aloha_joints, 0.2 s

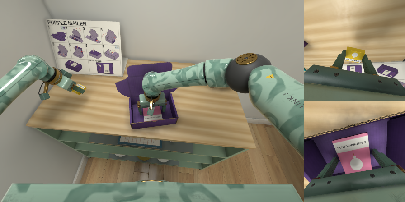R joints 84 2 -118 70 107 -69 83, 466 0 824, 1 1 -100, -14 99 1, 105. L joints 42 51 -37 85 89 -85 12, 546 370 902, 32 -19 -93, 50 87 -1, 48. Torso joints 374. Base. Head 0 55. Camera 127 1 1399, 57 0 -82, 0 -100 0
[0.730, 0.891, -0.653, 1.477, 1.545, -1.477, 0.209, 0.44, 1.471, 0.035, -2.068, 1.226, 1.872, -1.204, 1.441, 0.96, 0.374, 0.000, 0.000, 0.000, 0.002, 0.961]

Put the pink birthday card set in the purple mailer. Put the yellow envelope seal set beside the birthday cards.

[0.696, 0.905, -0.696, 1.668, 1.471, -1.509, 0.493, 0.39, 1.597, 0.084, -2.062, 1.407, 1.904, -1.256, 1.592, 0.96, 0.374, 0.000, 0.000, 0.000, 0.002, 0.961]
